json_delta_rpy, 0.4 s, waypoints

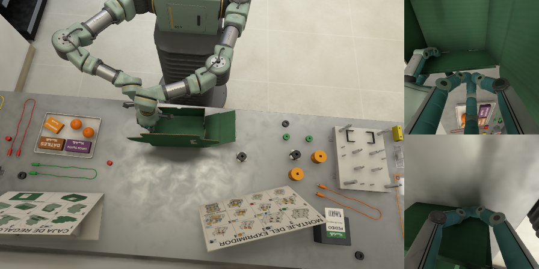R 492 -138 21, 20 24 -95, -88 48 -7, 5, tips 0 -9 145, 5 -1 146, -14 9 144. L 568 -134 117, 13 -13 -98, 86 51 4, 0, tips 0 7 147, 7 -4 147, -6 -4 147. Base. Camera 912 103 1149, -30 0 -95, -7 100 2

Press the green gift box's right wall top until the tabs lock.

{"right": {"position": {"x": 0.2, "y": -0.6, "z": -1.2}, "rotation": {"roll": -0.1, "pitch": 0.1, "yaw": 0.0}, "grip": 0.04, "thumb": {"thumb_x": 0.0, "thumb_y": 14.8, "thumb_z": -8.9}, "index": {"index_x": -24.9, "index_y": -10.9, "index_z": -18.2}, "middle": {"middle_x": 17.1, "middle_y": -10.9, "middle_z": -11.0}}, "left": {"position": {"x": 0.7, "y": -0.8, "z": -8.4}, "rotation": {"roll": 0.0, "pitch": -0.1, "yaw": -0.1}, "thumb": {"thumb_x": 0.0, "thumb_y": -4.5, "thumb_z": -2.5}, "index": {"index_x": -6.3, "index_y": 3.6, "index_z": -3.5}, "middle": {"middle_x": 6.3, "middle_y": 3.6, "middle_z": -3.7}}, "base": {"forward": 0.5, "left": 0.0, "turn_left": 0.0}}
